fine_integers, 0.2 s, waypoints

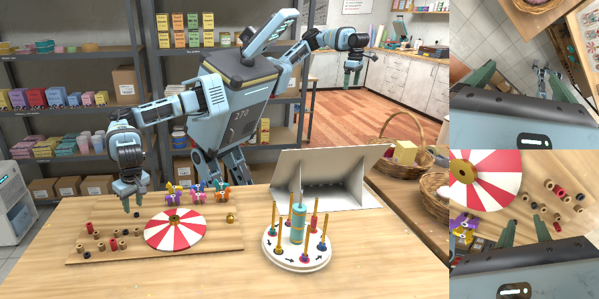R 170 -692 130, -19 -1 -98, 8 -100 0, 39. L 422 418 380, 0 0 -100, 0 -100 0, 110. Base. Camera 966 -1044 727, -63 64 -44, 72 69 -2
16994,-69159,12990,31194,1317,-3005,3851,42156,41787,37971,31401,5,-4,11000,0,0,0

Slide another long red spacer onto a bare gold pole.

13215,-72585,11876,30938,2390,-3802,3851,42163,41780,37970,31408,5,-8,11000,-15,-1,0
